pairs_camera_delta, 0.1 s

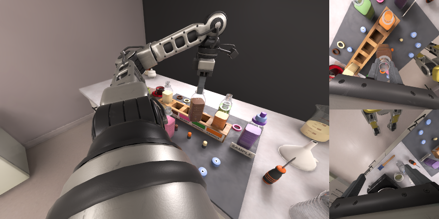R 308 109 -8, 0 80 60, -28 -58 77, 110. L 144 -84 464, 0 80 60, -26 58 -78, 26. Base. Head 74 37. Camera 463, 0 -80 -60

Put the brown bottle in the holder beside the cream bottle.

R: position x=+0 y=+0 z=+0 | L: position x=-3 y=-7 z=+4 rotation rx=+0.0 ry=-1.6 rz=-1.2 grip=-10 | base forward=+0 left=+0 turn_left=+0.0 | head pan=-0.1 tilt=+0.0
